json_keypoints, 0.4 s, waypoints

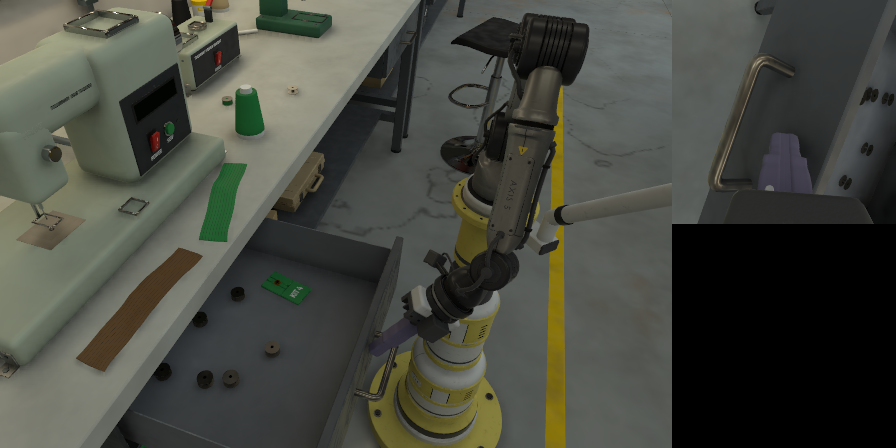R 379 183 99, 55 -27 -79, 71 -34 62, 0. Camera 658 571 771, -34 -67 -65, -90 43 2
{"arm": {"points": [312.6, 215.2, 193.8, 372.0, 186.8, 93.1, 386.3, 180.0, 105.4]}}

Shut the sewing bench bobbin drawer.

{"arm": {"points": [382.5, 144.3, 195.5, 440.5, 117.3, 93.5, 455.3, 110.5, 105.7]}}
